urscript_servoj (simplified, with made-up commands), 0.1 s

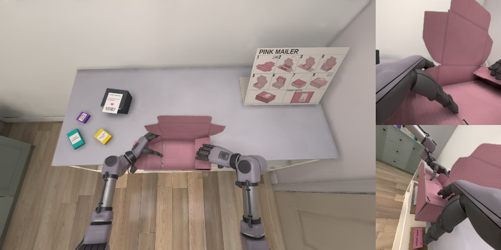R joints -16 -3 118 45 -81 -64, 333 -104 827, 7 26 -96, 42 87 26, 96, tips 15 -12 123, 26 106 124, 5 107 125, -16 107 121, -40 102 103. L joints -8 12 90 93 -47 -43, 428 129 807, 14 -81 -57, -91 13 -40, 93, tips 27 8 124, 25 -97 127, 5 -104 125, -16 -103 122, -39 -100 104. Torso joints 597. Base. Camera 217 -2 1605, 36 -1 -93, -3 -100 0
right: servoj([-0.2876, -0.0565, 2.0556, 0.7897, -1.4099, -1.1173])
right: rq_move(0)
right: set_thumb([0.015, -0.012, 0.123])
right: set_index([0.026, 0.106, 0.124])
right: set_middle([0.005, 0.107, 0.125])
right: set_ring([-0.016, 0.107, 0.121])
right: set_little([-0.040, 0.102, 0.103])
left: servoj([-0.1481, 0.2046, 1.5639, 1.6294, -0.8271, -0.7576])
left: rq_move(8)
left: set_thumb([0.027, 0.008, 0.124])
left: set_index([0.025, -0.097, 0.127])
left: set_middle([0.005, -0.104, 0.125])
left: set_ring([-0.016, -0.103, 0.122])
left: set_little([-0.039, -0.100, 0.104])
set_torso([0.597])
set_base([0.000, 0.000, 0.0000])

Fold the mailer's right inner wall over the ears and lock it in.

right: servoj([-0.1734, -0.0712, 1.9881, 0.7258, -1.6056, -1.2158])
right: set_middle([0.005, 0.106, 0.125])
right: set_ring([-0.016, 0.103, 0.123])
left: servoj([-0.1495, 0.2033, 1.5234, 1.6852, -0.8285, -0.8684])
left: rq_move(0)
left: set_thumb([0.004, 0.012, 0.120])
left: set_index([0.025, -0.096, 0.127])
left: set_ring([-0.016, -0.104, 0.122])
left: set_little([-0.040, -0.100, 0.104])
set_torso([0.596])
